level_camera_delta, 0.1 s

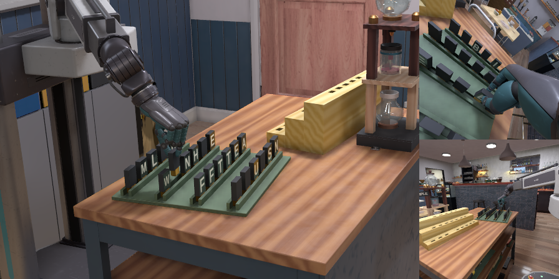R -112 566 1546, -5 100 2, 93 5 -36, 0, tips 15 37 122, 16 59 122, 7 32 73, -8 28 66, -16 31 57. Camera 664, -2 33 94, 100 5 0

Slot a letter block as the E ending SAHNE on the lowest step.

R514462515500502500500t501516494i502487496m500501498r500500497l500500500
